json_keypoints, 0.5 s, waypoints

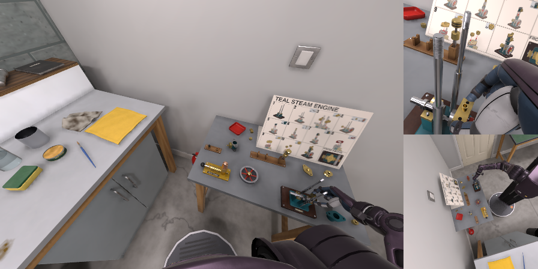R 214 -484 92, 24 42 -87, 86 -51 -1, 16, tips 14 18 104, 12 57 105, 5 37 53, -9 36 47, -18 35 43. Base. Camera 126 -16 651, 66 -11 -75, -17 -99 0
{"arm": {"points": [184.8, -534.3, 196.5, 198.5, -474.5, 91.8, 229.7, -493.2, 91.5], "thumb": [14.5, 18.2, 104.2], "index": [12.3, 56.9, 104.7], "middle": [5.4, 37.4, 52.8], "ring": [-8.9, 35.9, 47.3], "little": [-18.2, 34.9, 42.7]}, "base": [0.0, 0.0, 0.000]}

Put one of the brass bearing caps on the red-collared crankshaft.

{"arm": {"points": [184.9, -534.0, 193.2, 204.9, -477.5, 88.6, 224.2, -488.9, 88.6], "thumb": [13.5, 26.1, 103.2], "index": [13.6, 49.0, 103.3], "middle": [5.4, 36.9, 53.4], "ring": [-9.0, 36.2, 47.2], "little": [-17.8, 34.3, 43.2]}, "base": [-0.1, -0.1, 0.000]}
